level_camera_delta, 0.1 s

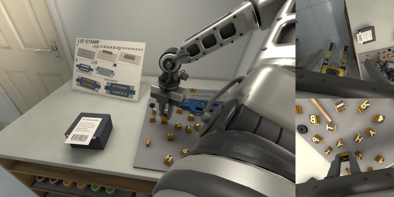R 67 338 373, -1 100 0, 83 0 -55, 21. L -271 2 155, 0 100 0, 58 0 82, 110. Base. Head -55 35. Camera 1277, 0 58 82, 100 0 0

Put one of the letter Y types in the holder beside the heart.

R536500543500521499491 L500500500 B500500500
